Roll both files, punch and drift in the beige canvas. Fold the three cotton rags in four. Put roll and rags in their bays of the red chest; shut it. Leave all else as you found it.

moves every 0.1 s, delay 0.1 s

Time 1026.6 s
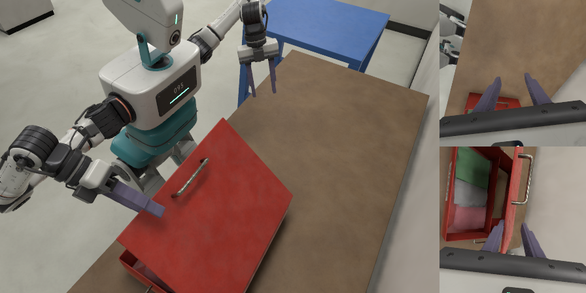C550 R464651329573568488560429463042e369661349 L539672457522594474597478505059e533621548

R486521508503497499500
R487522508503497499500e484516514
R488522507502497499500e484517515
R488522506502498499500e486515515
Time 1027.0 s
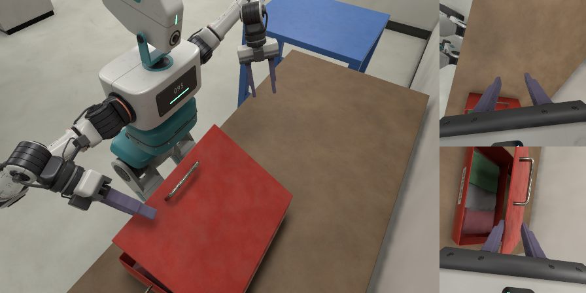C550 R459660333574567493560429463042e360669356 L539673457522594474597478505059e533622548

R489522506502498499500
R490523506502498500500
R491522505502498500500
R492521505502498499500
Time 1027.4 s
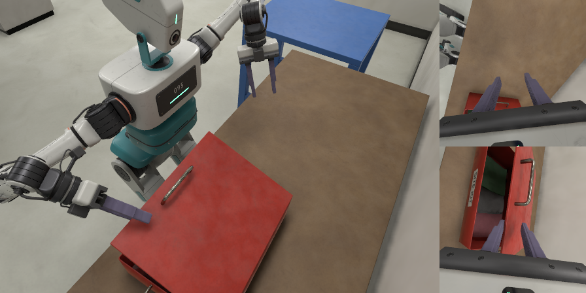C550 R454671336575566498561430463042e353675363 L539672457522594474597478505059e533621548

R493520504501498499500
R494520504
R495519503501499500500
R495519503501498500500
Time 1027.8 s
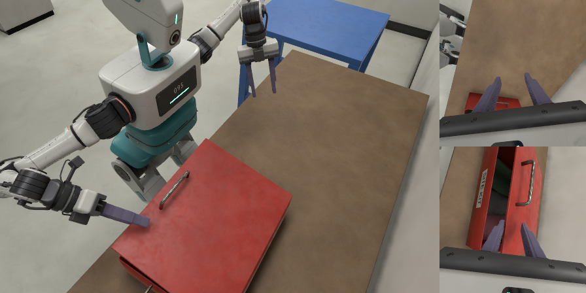C550 R451680337576565501560429463042e348680370 L539672457522594474597478505059e533621548

R496516502501499499500e496509510
R497512502501499499497e498508507
R498505501
R499501501
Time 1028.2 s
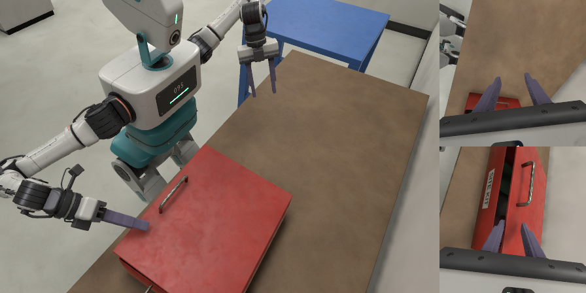C550 R449688339577564504560429463042e346683375 L539672457523594474597478505059e533621548

hold
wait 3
R500503500
R499507500
R499508500
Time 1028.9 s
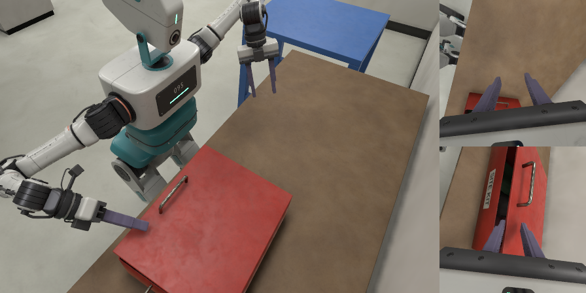C550 R449688339577564504561429463039e346683375 L539672457523594474597478505059e533621548

R499508501
R498507501
R498506501
R499505501
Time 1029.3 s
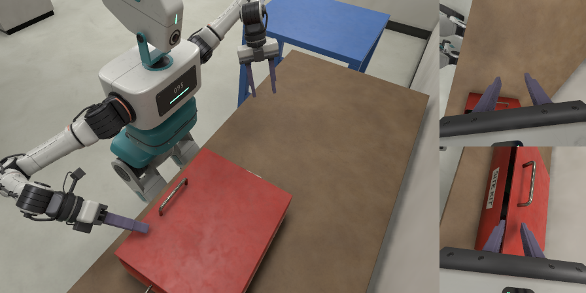C550 R448692339577564504561429463039e345685378 L539672457523594474597478505059e533621548

R499504501
R498503501
R498503501
R498503501
